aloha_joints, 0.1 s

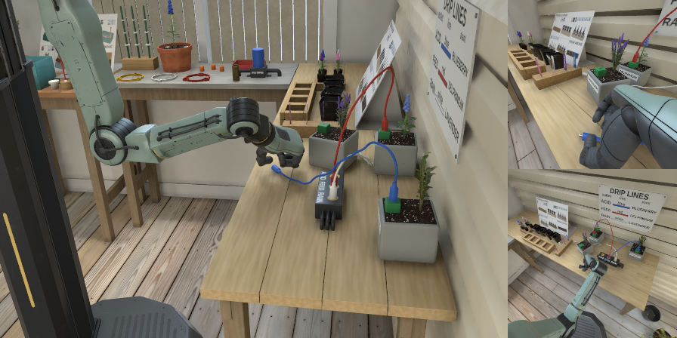R joints 21 3 106 42 -88 -16, 541 13 841, -10 49 -86, 98 21 0, 15, tips 22 33 129, 23 80 131, 8 53 90, -13 48 79. Torso joints 640. Base. Camera 384 -1158 1385, 7 90 -43, 99 -10 -5
[0.368, 0.055, 1.857, 0.729, -1.532, -0.278, 0.13, 0.022, 0.033, 0.129, 0.023, 0.080, 0.131, 0.008, 0.053, 0.090, -0.013, 0.048, 0.079, 0.640, 0.000, 0.000, 0.000]

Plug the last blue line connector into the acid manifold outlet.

[0.363, 0.080, 1.813, 0.734, -1.560, -0.319, 0.13, 0.022, 0.032, 0.128, 0.023, 0.081, 0.130, 0.008, 0.053, 0.090, -0.013, 0.049, 0.079, 0.640, 0.000, 0.000, 0.000]
